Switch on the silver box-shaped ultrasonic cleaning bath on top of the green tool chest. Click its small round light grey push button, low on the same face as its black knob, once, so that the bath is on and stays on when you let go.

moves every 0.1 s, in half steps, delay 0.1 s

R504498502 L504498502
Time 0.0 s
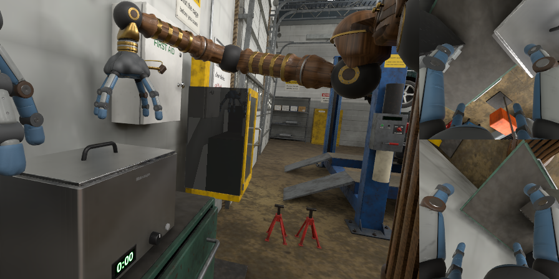C508 R434510441500600500472500404196t500390679i609500679m500609679r391500679e518453503 L432513304500600500528500596195t500610679i610500679m500390679r390500679e504456230

Rt500509504i495500502m500495502r505500502
Rt500544512i477502509m500477509r523501509
Rt500583508i450504512m499450512r550502512
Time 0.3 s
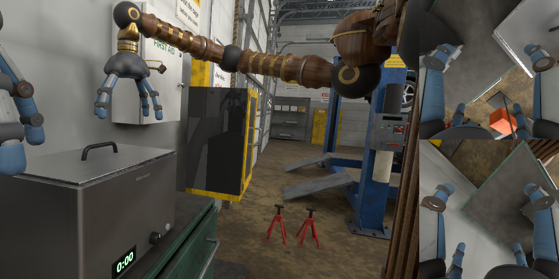C508 R434509441500600500472500404196t500392680i609500679m500609679r391500679e518453503 L432513304500600500528500596195t500610679i610500679m500390679r390500679e504456230

Rt500609487i439505510m499439510r561503510
Rt500593472i444503503m499444503r556503503
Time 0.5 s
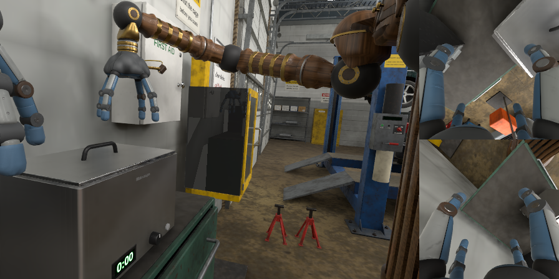C508 R434509441500600500472500404137t500433691i590502687m500590687r410501687e518453503 L432513304500600500528500596195t500610679i610500679m500390679r390500679e504456230

Rt500554474i466502499m500466499r534502499
Rt500520487i488501499m500489499r511501499
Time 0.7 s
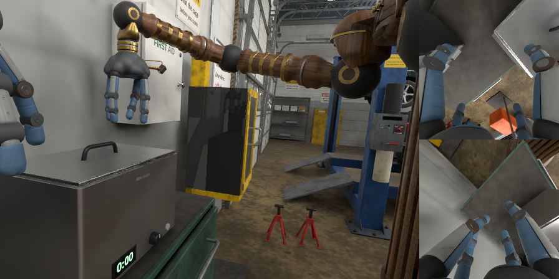C508 R434510441500600500472500404028t500504677i551505692m499551692r449503692e518453503 L432513304500600500528500596195t500610679i610500679m500390679r390500679e504456230

Rt500506495i497500498m500499499r500500499
Rt500495504i491498490m500494490r509499490
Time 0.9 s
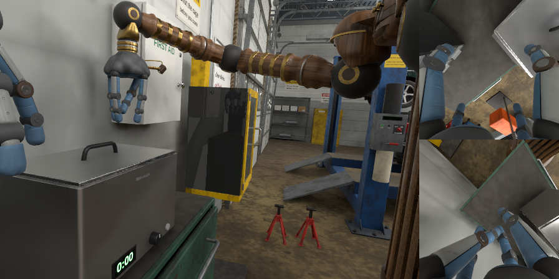C508 R434509441500600500472500404000t500524664i537505691m499537691r463504691e518453503 L432513304500600500528500596195t500610679i610500679m500390679r390500679e504456230

Rt500485510i491496468m501491469r509497468
Rt500479514i495495449m501497449r506497449
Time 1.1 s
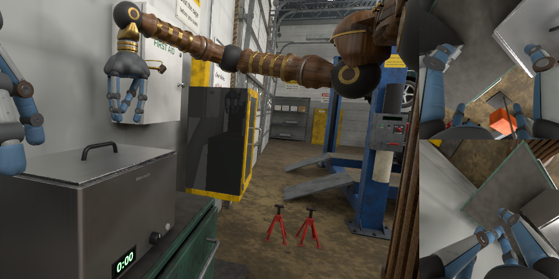C508 R434509441500600500472500404000t500524664i534505688m499535689r464504689e518453503 L432513304500600500528500596195t500610679i610500679m500390679r390500679e504456230

Rt500483510i508497454m501505453r493497454
Rt500489506m500499466r493499475
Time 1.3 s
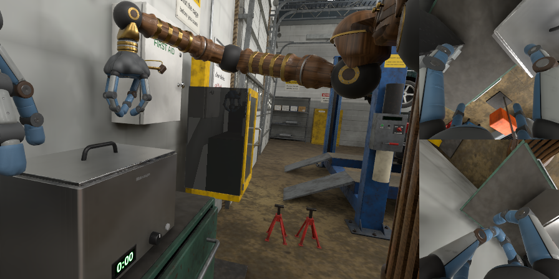C508 R434509441500600500472500404000t500514671i523502660m500531665r476501660e518453503 L432513304500600500528500596195t500610679i610500679m500390679r390500679e504456230

Rt500494503m500504490r493500494
Ri504500497m500503497r496500496
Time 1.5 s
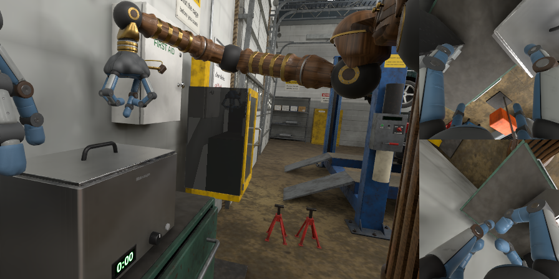C508 R434509441500600500472500404008t500503677i531500635m500531635r470500636e518453503 L432513304500600500528500596195t500610679i610500679m500390679r390500679e504456230

hold
R514500498501502504500
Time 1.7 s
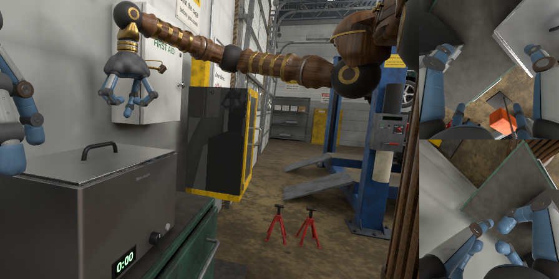C508 R434509441500600500472500404012t500501678i534500633m500532633r467500635e518453503 L432513304500600500528500596195t500610679i610500679m500390679r390500679e504456230

R532502490502506509500
R556504481504510516500
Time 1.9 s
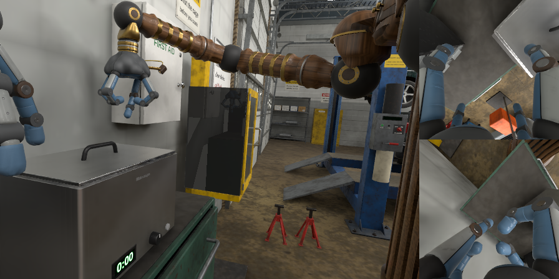C508 R435510440499600501471500404014t500500679i534500632m500534632r466500632e518453504 L432514304500600500528500596195t500610679i610500679m500390679r390500679e504456230

R579506470506514521500e534492537
R592508458505518526500e536482533
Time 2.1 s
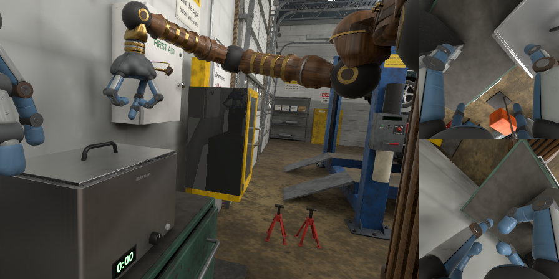C508 R440510438494600503468500405014t500500679i535500632m500534632r466500632e521453507 L432514304500600500528500596195t500610679i610500679m500390679r390500679e504456230

R597510449505522526500e526482522
R596514444505524526500e512482508 L501498501
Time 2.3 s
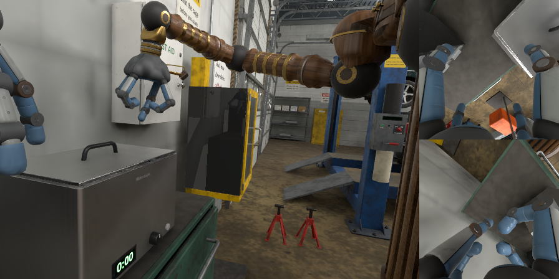C508 R450511434483598506461499408015t500500679i535500632m500534632r466500632e526450512 L432513305500600500528500596195t500610679i610500679m500390679r390500679e504456230

R591514440503524524500e496480490
R587516435502526523500e480478472
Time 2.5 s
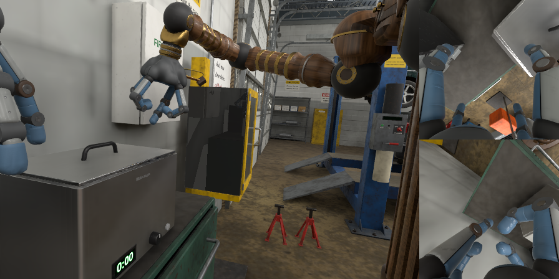C508 R460513428474596510453496412015t500500679i535500632m500534632r466500632e528448512 L432513304500600500528500596195t500610679i610500679m500390679r390500679e504457230

R583516434501528521500e464478452
R579518429498528521500e452482436
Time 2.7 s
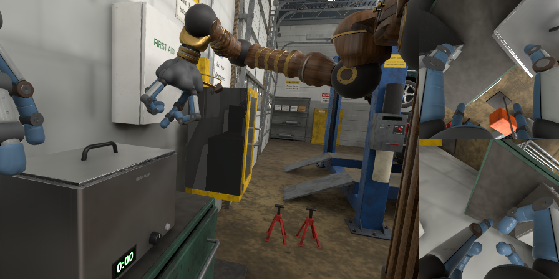C508 R469514421466593514445492417015t500500679i535500632m500534632r466500632e526445510 L432513304500600500528500596195t500610679i610500679m500390679r390500679e504457230

R575520425498528521500
R571524421495528521500
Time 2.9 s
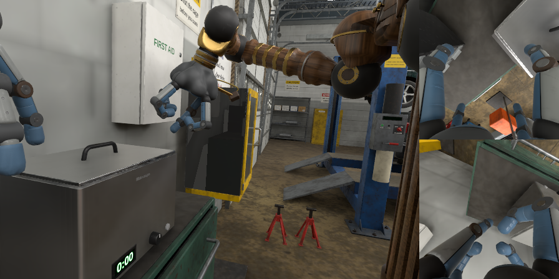C508 R477516413459590518437487423015t500500679i535500632m500534632r466500632e521442503 L432513304500600500528500596195t500610679i610500679m500390679r390500679e504457230

R565528418492526521500
R558532416489522521500
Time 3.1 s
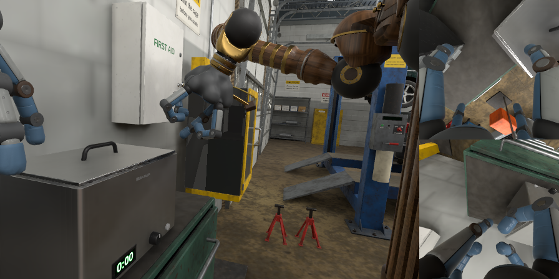C508 R485519404454586521431480431015t500500679i535500632m500534632r466500632e513442492 L432513304500600500528500596195t500610679i610500679m500390679r390500679e504456230

R553536413488516522500e441510375
R546544414485510522500e458486370
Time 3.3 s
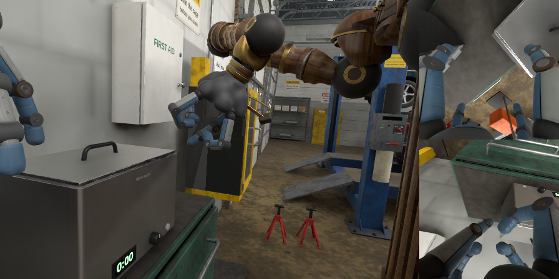C508 R491523395448583522427471438015t500500679i535500632m500534632r466500632e505444478 L432513304500600500528500596195t500610679i610500679m500390679r390500679e504456230

R537552417484506523500e464502375
R524562426479500525500e467544400
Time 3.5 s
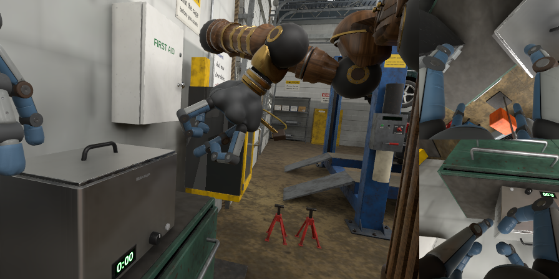C508 R495527385442579520428461443015t500500679i535500632m500534632r466500632e500442463 L432513304500600500528500596195t500610679i610500679m500390679r390500679e504456230

R514574438475494523500e479540416
R502580460474490522500e488528443
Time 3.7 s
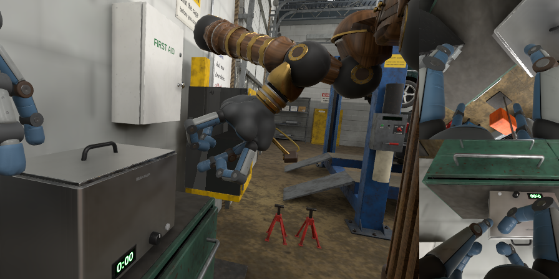C508 R498534376434574516432450447015t500500679i535500632m500534632r466500632e496446450 L432513304500600500528500596195t500610679i610500679m500390679r390500679e504456230

R492578480474488522500e490544474
R489570497478488518500e490554504
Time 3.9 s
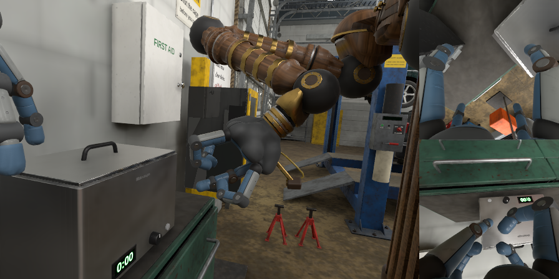C508 R497543370428569507438440450015t500500679i535500632m500534632r466500632e495449442 L432513304500600500528500596195t500610679i610500679m500390679r390500679e504456230

R491554508482490513500e494550517
R494538511487492509500e496534523
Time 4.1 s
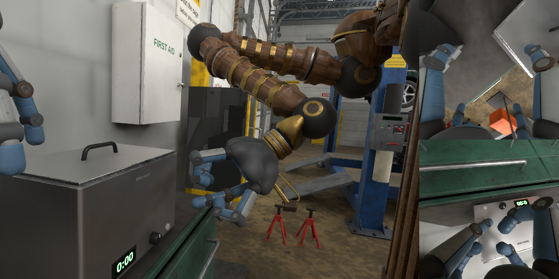C508 R495551369423563498445431453015t500500679i535500632m500534632r466500632e494456440 L432513305500600500528500596195t500610679i610500679m500390679r390500679e504456230

R497524511490494507500e499520520
R498512507
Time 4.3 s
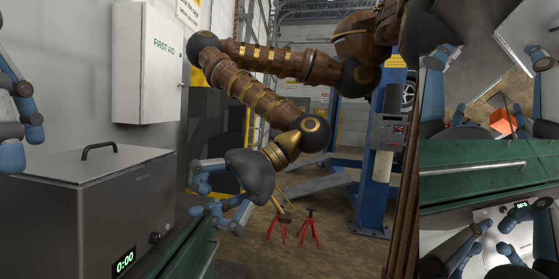C508 R494555369420560493449427455015t500500679i535500632m500534632r466500632e493460442 L432513305500600500528500596195t500610679i610500679m500390679r390500679e504456230

hold
hold
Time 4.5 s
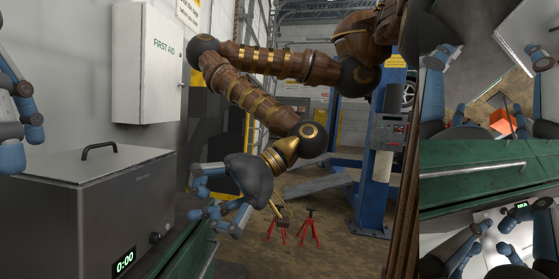C508 R494557370420559490450425456015t500500679i535500632m500534632r466500632e493461443 L432513305500600500528500596195t500610679i610500679m500390679r390500679e504456230

hold
R503500503
R501502501
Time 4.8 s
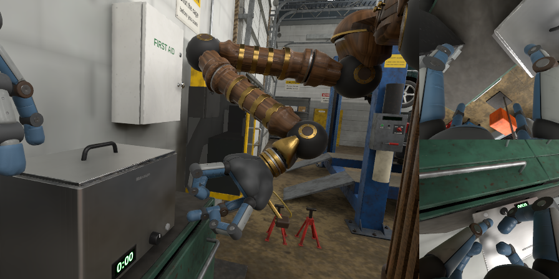C508 R494557370420559490450425456015t500500679i535500632m500534632r466500632e493461443 L432513304500600500528500596195t500610679i610500679m500390679r390500679e504456230

R493510501
R487516501
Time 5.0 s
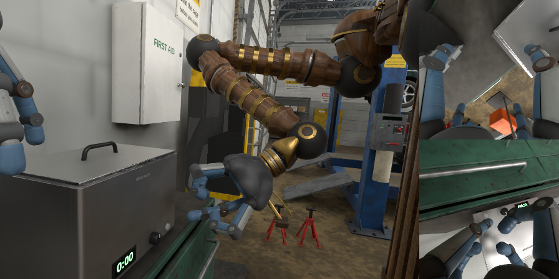C508 R494557370420559491450425456015t500500679i535500632m500534632r466500632e493461443 L432513304500600500528500596195t500610679i610500679m500390679r390500679e504456230

R484520501
R484520501
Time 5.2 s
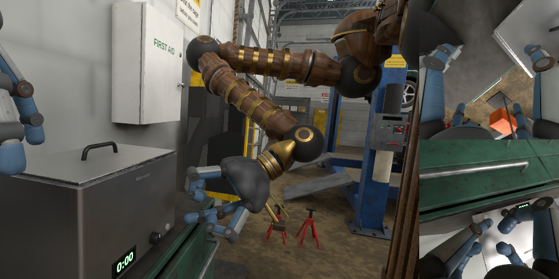C508 R492559370420559491450425456015t500500679i535500632m500534632r466500632e493463444 L432513304500600500528500596195t500610679i610500679m500390679r390500679e504456230

R483516502e501500507
R481514504e500492511
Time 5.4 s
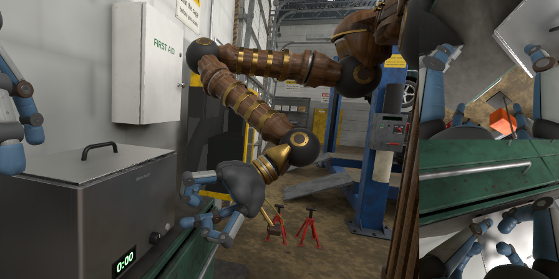C508 R490562370420559491450425456015t500500679i535500632m500534632r466500632e493464445 L432513304500600500528500596195t500610679i610500679m500390679r390500679e504456230

R481510504e501494513
R484504506e502494511
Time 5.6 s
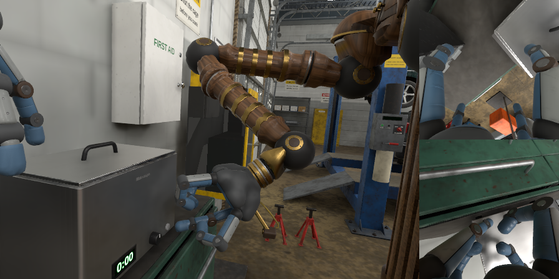C508 R487563370420559491450425456015t500500679i535500632m500534632r466500632e493464445 L432513304500600500528500596195t500610679i610500679m500390679r390500679e504456230

R487500507
R488498505
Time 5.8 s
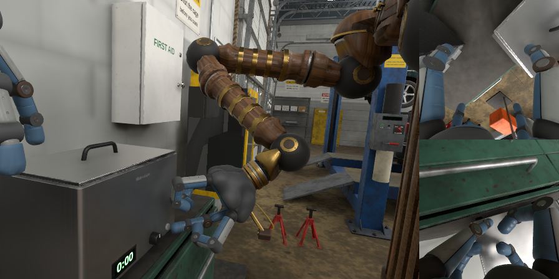C508 R485564370420559491450425456015t500500679i535500632m500534632r466500632e493463446 L432513304500600500528500596195t500610679i610500679m500390679r390500679e504456230

R491500505
R491498505
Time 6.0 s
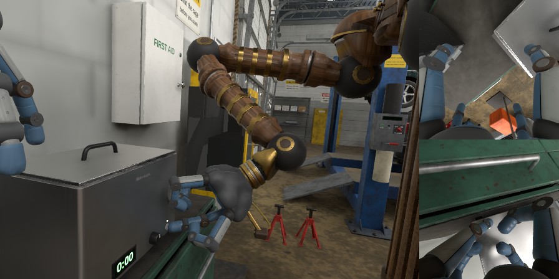C508 R484564371420559491450425456015t500500679i535500632m500534632r466500632e493462447 L432513304500600500528500596195t500610679i610500679m500390679r390500679e504456230

hold
R491500505
